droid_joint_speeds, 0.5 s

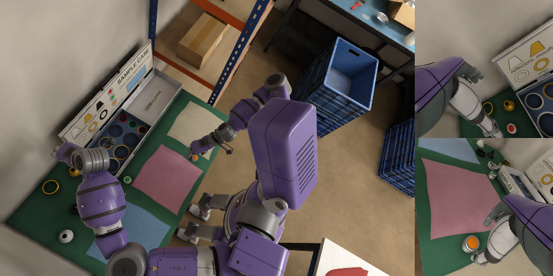R joints 68 74 -108 135 14 -35 50, 265 -168 58, 0 0 -100, 72 69 0, 36, tips 15 12 125, 15 83 126, 6 43 75, -10 40 66. L joints 92 33 -72 80 -126 74 -134, 621 148 281, 0 0 -100, -100 0 0, 96, tips 15 12 123, 21 -106 124, 4 -106 125, -13 -107 122. Torso joints 521. Base. Camera 298 282 1175, -3 -45 -89, -87 -43 25

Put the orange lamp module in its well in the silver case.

[-0.02, -0.07, -0.09, -0.12, -0.15, 0.09, 0.06, 0.69, -0.001, 0.005, 0.000, -0.001, -0.011, 0.000, 0.000, 0.000, -0.003, 0.000, 0.000, 0.000, 0.00, 0.00, 0.00, 0.00, 0.00, 0.00, 0.00, 0.00, 0.000, 0.000, 0.000, 0.000, 0.000, 0.000, 0.000, 0.000, 0.000, 0.000, 0.000, 0.000, 0.000, 0.000, 0.000, 0.000]
